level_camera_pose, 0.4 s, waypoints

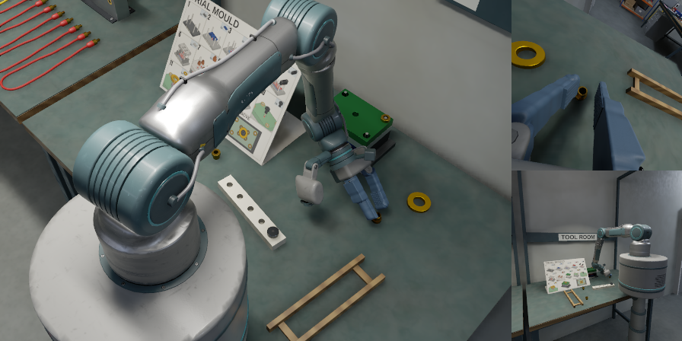R 272 1114 747, 48 58 -66, -72 -16 -67, 29. Base. Camera 1156, 0 79 62, 100 0 0
R568778437548558434428484433029 B500500500

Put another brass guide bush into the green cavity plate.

R572777436566539436433494426029
